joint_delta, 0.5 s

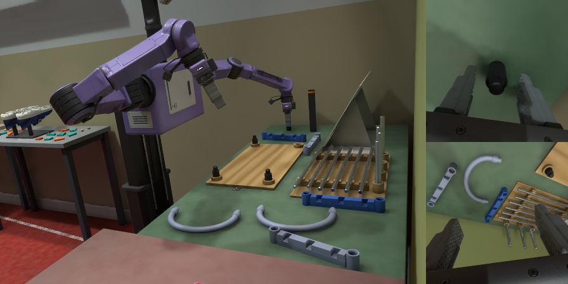R joints 107 82 104 125 -39 -110 48, 426 -277 369, 32 22 -92, -56 83 1, 94. L joints 97 86 45 48 -41 -74 -9, 315 765 30, 0 0 -100, -25 97 0, 53. Torso joints 829. Base. Camera 909 -1212 543, -46 84 -27, 89 45 -12

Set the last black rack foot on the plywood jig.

L469480485482539528477500 B500500500
